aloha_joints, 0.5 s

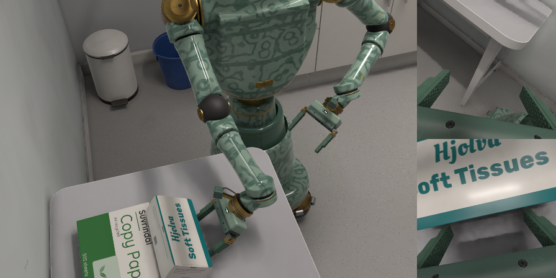R joints 56 -5 -12 38 96 115 62, 612 -314 37, 4 -79 -61, -100 -5 0, 110. L joints -6 46 -37 119 76 -28 145, 306 93 -8, 35 -80 -49, -87 -47 16, 110. Torso joints 284. Camera 1382 -396 1228, -68 11 -72, 23 97 -7
[-0.105, 0.806, -0.652, 2.082, 1.318, -0.482, 2.536, 1.00, 0.980, -0.095, -0.215, 0.667, 1.667, 2.009, 1.079, 1.00, 0.284]

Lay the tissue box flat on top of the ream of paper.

[-0.104, 0.806, -0.652, 2.081, 1.319, -0.481, 2.535, 1.00, 0.949, -0.050, -0.190, 0.795, 1.647, 2.045, 0.962, 1.00, 0.284]
